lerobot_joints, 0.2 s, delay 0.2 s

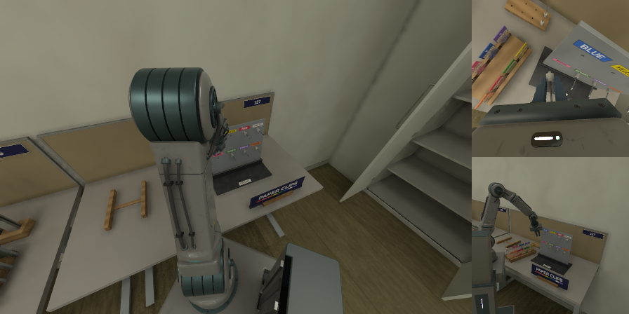R joints 65 10 -5 121 21 27 -73, 255 -439 283, 27 -32 -91, -28 -93 25, 14. Torso joints 610. Base. Head -69 43. Camera -47 72 787, 26 -69 -68, -94 -35 0
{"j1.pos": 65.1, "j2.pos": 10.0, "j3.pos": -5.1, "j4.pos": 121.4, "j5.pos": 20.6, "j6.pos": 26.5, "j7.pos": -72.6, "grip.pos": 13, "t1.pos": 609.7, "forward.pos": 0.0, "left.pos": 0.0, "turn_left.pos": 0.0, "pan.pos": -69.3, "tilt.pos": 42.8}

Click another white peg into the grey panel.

{"j1.pos": 79.5, "j2.pos": 12.2, "j3.pos": -3.3, "j4.pos": 119.5, "j5.pos": 45.4, "j6.pos": 28.7, "j7.pos": -89.3, "grip.pos": 5, "t1.pos": 609.7, "forward.pos": -0.1, "left.pos": 0.0, "turn_left.pos": 0.0, "pan.pos": -69.2, "tilt.pos": 42.8}
